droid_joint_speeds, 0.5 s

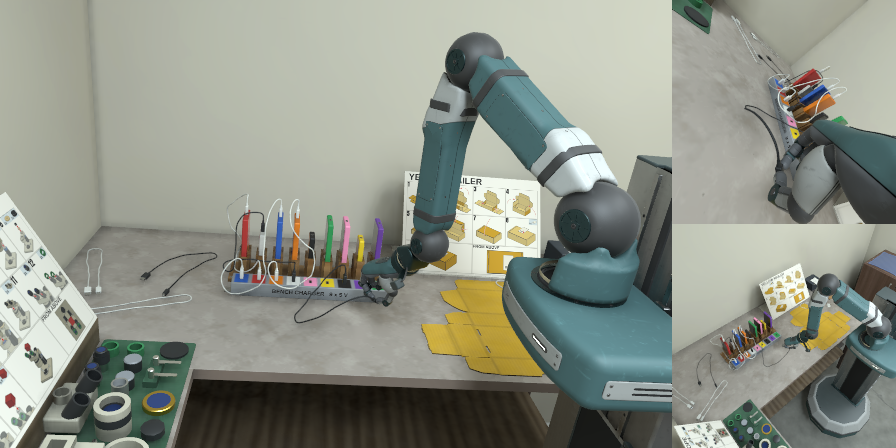R joints 59 50 131 -43 -15, 294 -380 83, -8 -17 -98, 68 -73 7, 1, tips 18 33 107, 19 54 109, 7 45 62. Torso joints 767. Base. Camera 515 740 707, -9 -93 -37, -99 6 10

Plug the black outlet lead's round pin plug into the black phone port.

[-0.03, 0.26, -0.01, -0.44, -0.60, 1.00, 0.001, -0.008, 0.003, -0.001, 0.006, 0.003, 0.000, -0.001, 0.002, 0.000, 0.000, 0.000, 0.000]
